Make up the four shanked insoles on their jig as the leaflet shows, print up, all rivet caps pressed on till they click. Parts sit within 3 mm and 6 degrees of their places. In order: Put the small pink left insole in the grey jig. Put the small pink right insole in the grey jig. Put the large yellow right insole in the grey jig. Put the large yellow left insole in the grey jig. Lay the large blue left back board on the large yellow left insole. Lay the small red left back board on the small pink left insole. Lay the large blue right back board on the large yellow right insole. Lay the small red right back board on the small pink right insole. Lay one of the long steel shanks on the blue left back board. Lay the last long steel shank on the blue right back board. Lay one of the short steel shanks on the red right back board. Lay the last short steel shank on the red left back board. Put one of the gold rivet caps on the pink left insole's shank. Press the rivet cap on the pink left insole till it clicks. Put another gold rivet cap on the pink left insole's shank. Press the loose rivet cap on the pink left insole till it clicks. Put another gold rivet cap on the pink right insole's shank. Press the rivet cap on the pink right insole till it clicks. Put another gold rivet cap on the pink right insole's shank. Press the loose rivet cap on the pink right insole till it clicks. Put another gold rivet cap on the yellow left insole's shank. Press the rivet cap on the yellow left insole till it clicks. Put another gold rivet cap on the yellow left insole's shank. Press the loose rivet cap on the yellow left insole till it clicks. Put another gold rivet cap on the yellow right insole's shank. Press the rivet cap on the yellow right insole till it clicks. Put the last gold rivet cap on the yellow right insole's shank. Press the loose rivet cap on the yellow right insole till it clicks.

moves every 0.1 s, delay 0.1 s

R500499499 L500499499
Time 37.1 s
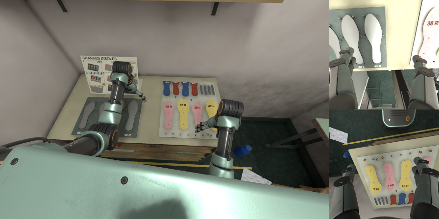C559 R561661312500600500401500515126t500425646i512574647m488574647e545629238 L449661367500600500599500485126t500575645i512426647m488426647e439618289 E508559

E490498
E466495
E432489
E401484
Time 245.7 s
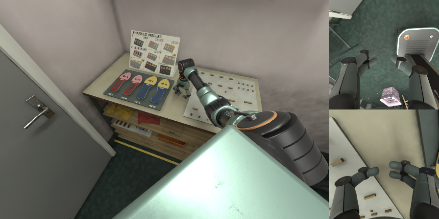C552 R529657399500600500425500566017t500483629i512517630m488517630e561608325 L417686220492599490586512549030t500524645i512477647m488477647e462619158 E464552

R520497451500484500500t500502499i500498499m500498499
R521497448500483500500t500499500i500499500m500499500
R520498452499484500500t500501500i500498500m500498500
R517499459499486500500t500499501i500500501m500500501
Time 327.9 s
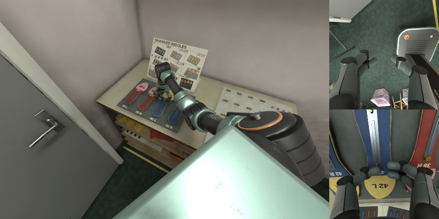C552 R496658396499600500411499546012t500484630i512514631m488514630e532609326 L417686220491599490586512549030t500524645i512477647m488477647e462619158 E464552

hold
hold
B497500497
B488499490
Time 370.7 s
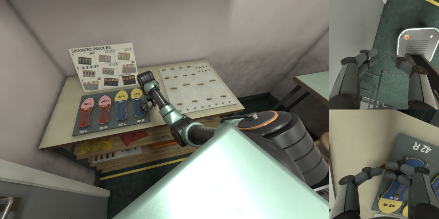C552 R470659375501600500416501446003t500488630i512510631m488507630e515615311 L417686220491599490586512549030t500524645i512477647m488477647e463619158 E464552

R458502492
R472504495
R486504497
hold
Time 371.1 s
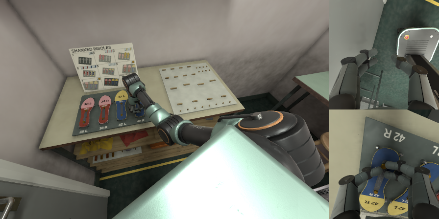C552 R457660372501600500416501446003t500488630i512510631m488507630e506611310 L417686220492599490586512549030t500524645i512477647m488477647e463619158 E464552

R500500499
hold
hold
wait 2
R502499500
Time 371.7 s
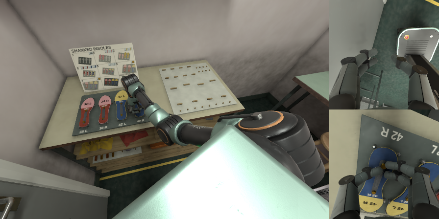C552 R456661372501600500416501446003t500488630i512510631m488507630e506611310 L417686220492599490586512549030t500524645i512477647m488477647e463619158 E464552

hold
R502500500
hold
hold
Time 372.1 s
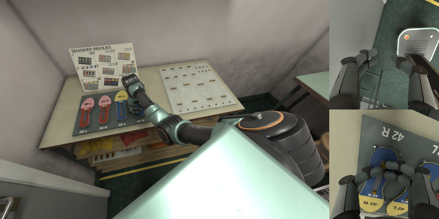C552 R457661372501600500416501446003t500488630i512510631m488507630e506611310 L417686220492599490586512549030t500524645i512477647m488477647e463619158 E464552

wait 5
R501500498
R500502498
R500503499
R500502500
hold
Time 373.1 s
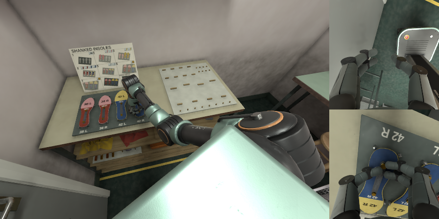C552 R457662372501600500416501446003t500488630i512510631m488507630e506611310 L417686220492599490586512549030t500524645i512477647m488477647e463619158 E464552

R501500499
R501499499
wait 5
Rt500501500i500499500
Rt500501500i500499500
Rt500498500i500502500m500502500
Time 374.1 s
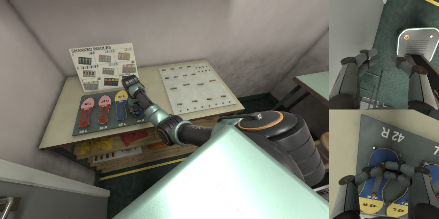C552 R457662372501600500416501446004t500488630i512510631m488507630e506611310 L417686220492599490586512549030t500524645i512477647m488477647e463619158 E464552

Rt500497500i500503500m500503500
Rt500496500i500504500m500504500
R501499500t500498500m500506500
hold
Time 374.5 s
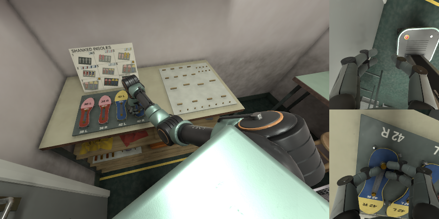C552 R457662372501600500416501446011t500485630i512514631m488511630e506611310 L417686220492599490586512549030t500524645i512477647m488477647e463619158 E464552

hold
R501496499
R501492499
R499492496
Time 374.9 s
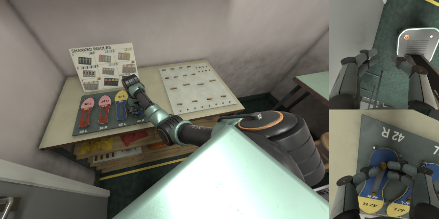C552 R457661372500600500416501446013t500485630i512515631m488514630e506611310 L417686220492599490586512549030t500524645i512477647m488477647e463619158 E464552

R494495490
R493499489
R496501493
R500503498
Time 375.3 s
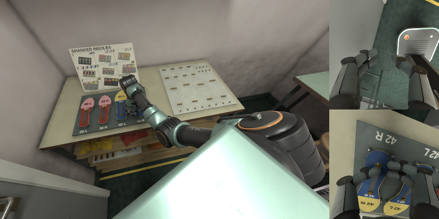C552 R455660369501600501416501446013t500485630i512515631m488514630e505612308 L417686220492599490586512549030t500524645i512477647m488477647e463619158 E464552

R501504499
R501505500
R502506500i500499499
R502508499
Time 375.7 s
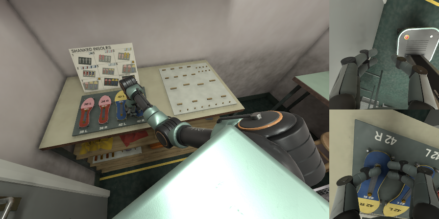C552 R454662370500600501416501446011t500486628i512514631m488514630e504612308 L417686220491599491586512549030t500524645i512477647m488477647e462619159 E464552

R501508499
R500505499
R500500498t500498503
R500496498499500501500t500498504
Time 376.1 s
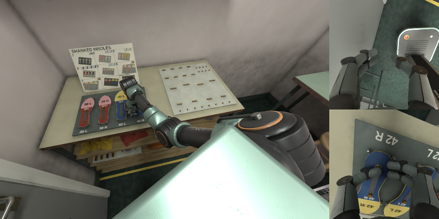C552 R454662370501600501416501446011t500486628i512514630m488514630e504612308 L416686221491599491586512549030t500524645i512477647m488477647e462619159 E464552

R500493498
R501490499t500499502
R501489499
R501491499t500501499
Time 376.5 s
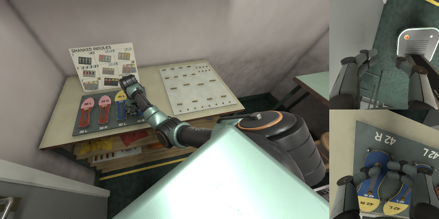C552 R455659369500600500416500446013t500484631i512514630m488514630e505612308 L417686220492599490586512549030t500524645i512477647m488477647e463619158 E464552

hold
hold
hold
R500494500t500492499i500509500m500509500
R500487501t500484500i500517500m500517500
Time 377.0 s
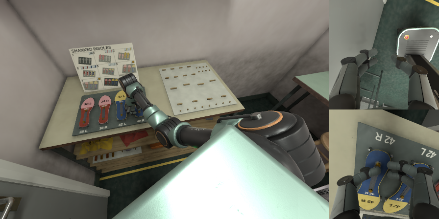C552 R455658369500600500416500446012t500484630i512514630m488514630e504611308 L417686220492599490586512549030t500524645i512477647m488477647e463619158 E464552

R500478503t500482502i500518502m500517502
R500470506t500488502m500512502
R499465508
R499465509t500499500i500502500
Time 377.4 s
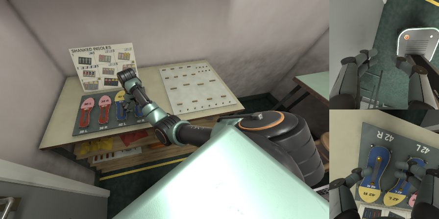C552 R454648371500600500416500446048t500467631i512532632m488532632e502608311 L417686220492599490586512549030t500524645i512477647m488477647e463619158 E464552

R499473507
R500481505
R501490502
hold
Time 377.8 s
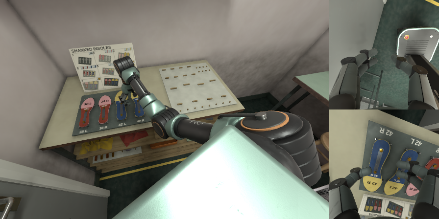C552 R454638374500600500416500446050t500466631i512533632m488533632e501604315 L417686220492599490586512549030t500524645i512477647m488477647e463619158 E464552

hold
hold
hold
hold
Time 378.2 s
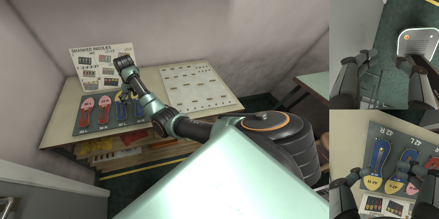C552 R454637374500600500416500446050t500466631i512533632m488533632e501604315 L417686220492599490586512549030t500524645i512477647m488477647e463619158 E464552

hold
hold
hold
hold
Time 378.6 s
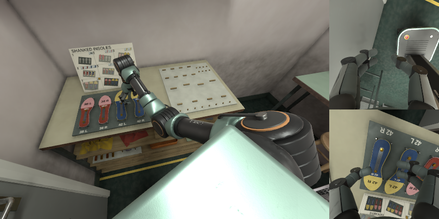C552 R454637374500600500416500446050t500466631i512533632m488533632e501604315 L417686220492599490586512549030t500524645i512477647m488477647e463619158 E464552

done
